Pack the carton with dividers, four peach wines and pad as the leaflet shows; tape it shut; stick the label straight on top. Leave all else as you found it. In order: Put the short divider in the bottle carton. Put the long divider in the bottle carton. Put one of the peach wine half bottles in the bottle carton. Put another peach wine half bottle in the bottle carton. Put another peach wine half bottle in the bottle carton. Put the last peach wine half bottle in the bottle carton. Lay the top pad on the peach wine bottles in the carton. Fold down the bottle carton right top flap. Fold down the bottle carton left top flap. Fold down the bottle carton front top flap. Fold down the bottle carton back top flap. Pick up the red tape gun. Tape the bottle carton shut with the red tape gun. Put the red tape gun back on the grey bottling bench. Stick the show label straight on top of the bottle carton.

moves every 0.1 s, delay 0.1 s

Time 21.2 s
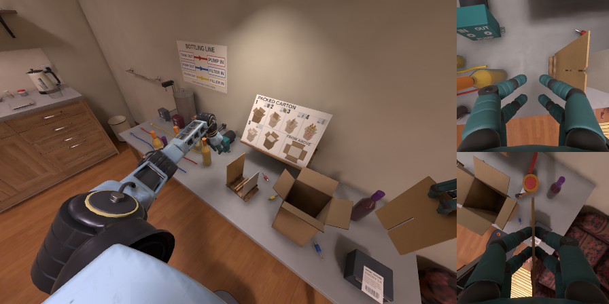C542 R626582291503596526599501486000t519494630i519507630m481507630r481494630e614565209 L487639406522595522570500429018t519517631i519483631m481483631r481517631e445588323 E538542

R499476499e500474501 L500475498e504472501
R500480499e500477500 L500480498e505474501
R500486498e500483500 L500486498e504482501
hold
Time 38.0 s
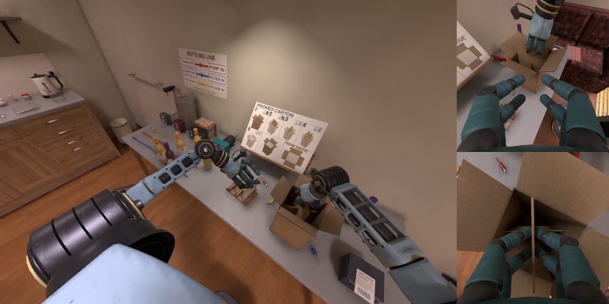C542 R578643326508597524597498477000t519494630i519506630m481506630r481494630e587588237 L524617336581557486483499401024t519520631i519480631m481480631r481520631e421604297 E538542

R500528495500502500500
R500534497500503500500
R500536498500504500500
R501532498501507500500
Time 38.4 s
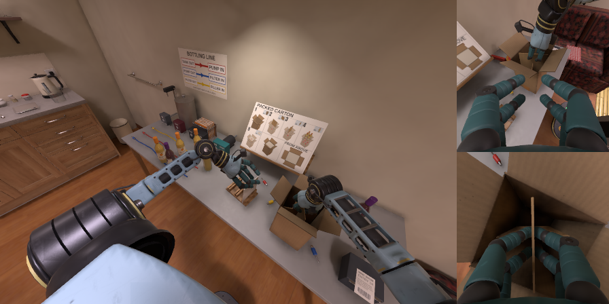C542 R578654326509597524596498474000t519494630i519506630m481506630r481494630e584591237 L524617336581557486483499401024t519520631i519480631m481480631r481520631e421603297 E538542

R501525498501510500500
R502515498501514500500
R502508499500517499500
R501503499500520499500
